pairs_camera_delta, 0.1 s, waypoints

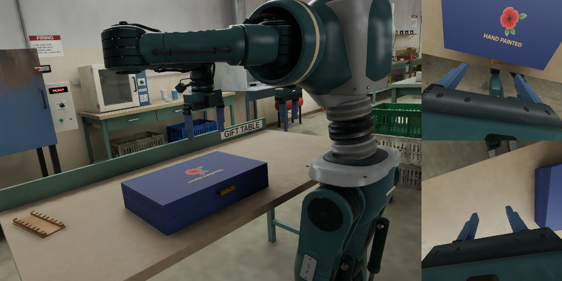R 310 -90 1212, 9 96 25, -79 22 -58, 60. L -12 -26 913, 9 96 25, 76 -23 61, 105. Base. Camera 449, -10 -97 -24

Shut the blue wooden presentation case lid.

done
